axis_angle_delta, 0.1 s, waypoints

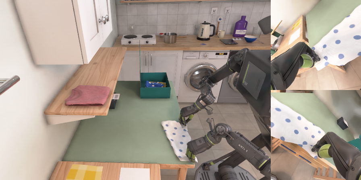R 394 -52 835, 9 -1 -100, 99 6 9, 0, tips 11 51 121, 21 44 123, 1 51 126, -12 47 122, -28 49 109. L 404 199 836, 7 0 -100, -99 -9 -7, 0, tips 12 -51 121, 21 -46 124, 2 -49 126, -13 -47 121, -28 -49 109. Base. Camera 647 851 1625, 6 -86 -51, -100 -5 -3

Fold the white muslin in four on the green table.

right position: 0.0 -0.1 -0.3; rotation: -0.27 0.20 -0.94 0.6; thumb: 0.8 2.8 -1.7; index: -0.2 -1.7 -0.9; middle: 0.4 -1.2 -0.6; little: 0.1 0.0 0.0
left position: -0.1 0.1 -0.3; rotation: -0.07 0.23 0.97 0.9; thumb: 0.8 -2.6 -1.6; index: -0.3 1.8 -0.9; middle: 0.4 1.1 -0.6; ring: 0.0 0.0 0.0; little: 0.0 0.0 0.0
base: 0.0 0.0 0.0
